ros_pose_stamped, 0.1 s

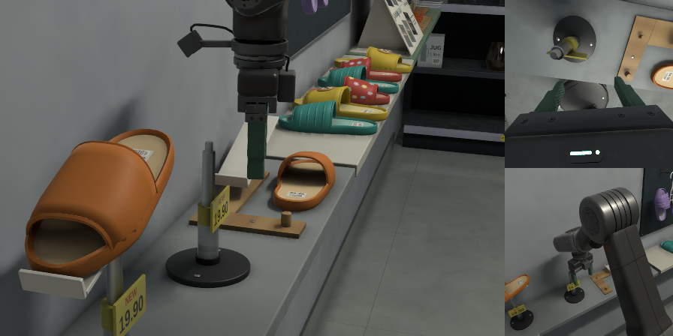R 451 -365 143, 0 1 -100, -46 -89 0, 84. Camera 900 554 464, -41 -86 -31, -90 43 2
pose: {position: {x: 0.4508, y: -0.3653, z: 0.1432}, orientation: {x: -0.971, y: 0.238, z: 0.001, w: 0.003}}
gripper: {position: 0.0837}

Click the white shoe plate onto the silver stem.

pose: {position: {x: 0.4153, y: -0.4064, z: 0.1529}, orientation: {x: -0.994, y: 0.110, z: 0.001, w: 0.000}}
